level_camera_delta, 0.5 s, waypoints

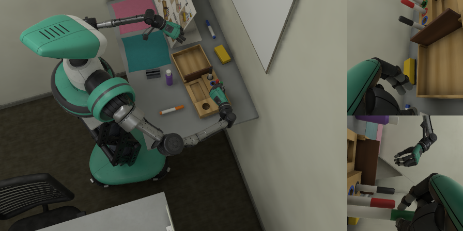R 174 1602 859, 35 39 85, -83 -29 47, 2, tips 13 34 124, 20 59 126, 7 44 66, -10 41 59, -20 38 54. L -37 1610 1166, 35 89 28, -80 12 59, 27, tips 15 -26 124, 24 -68 126, 6 -67 125, -10 -40 66, -21 -39 60. Base. Camera 1761, -4 92 40, 100 4 0

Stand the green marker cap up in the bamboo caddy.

R501509501500500500498t505523491i500476489m500500500r500500500l500500500 L500499500500500500499t500500500i500500500m500500500r500500500l500501499 B500500500
